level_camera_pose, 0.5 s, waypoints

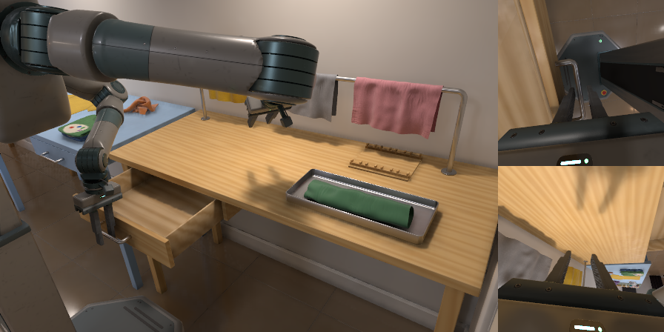R 0 440 1096, -22 67 71, -95 1 -30, 50. L -501 706 891, -7 99 -10, -59 -13 -80, 30. Base. Camera 1419, -4 48 88, 100 8 0
R500610524478567571405501470050 L375677473493599490441487420030 B500500500

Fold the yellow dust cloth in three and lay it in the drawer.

L375675473492599490441487420030
